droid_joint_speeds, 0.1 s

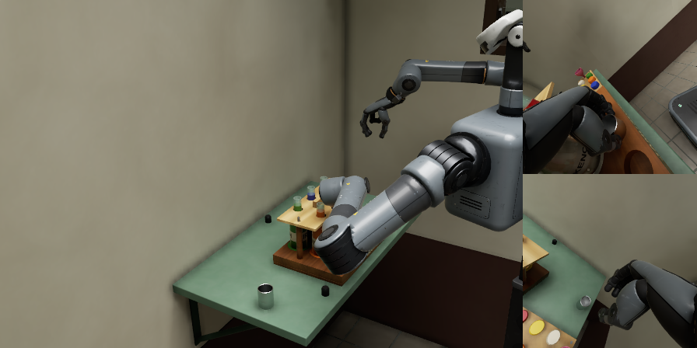R joints 70 74 -62 96 -100 57 -156, 613 -176 264, 0 0 -100, 96 29 0, 32, tips 17 23 123, 26 71 125, 6 71 124, -13 40 66. L joints 14 62 -39 130 72 -57 -29, 411 122 62, 1 0 -100, -16 99 0, 35, tips 17 -21 123, 26 -73 124, 6 -73 124, -13 -42 56. Torso joints 706. Base. Camera -596 1237 960, 73 -55 -41, -62 -78 -5

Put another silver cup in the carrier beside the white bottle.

[0.00, -0.01, 0.00, -0.01, 0.00, 0.00, 0.00, 0.67, 0.000, 0.000, 0.000, 0.000, 0.000, 0.000, 0.000, 0.000, 0.000, 0.000, 0.000, 0.000, -0.01, 0.01, 0.00, -0.02, 0.02, 0.01, -0.03, 0.79, 0.000, 0.000, 0.000, 0.000, 0.000, 0.000, 0.000, 0.000, 0.000, 0.000, 0.000, 0.000, -0.001, 0.000, 0.000, 0.00]
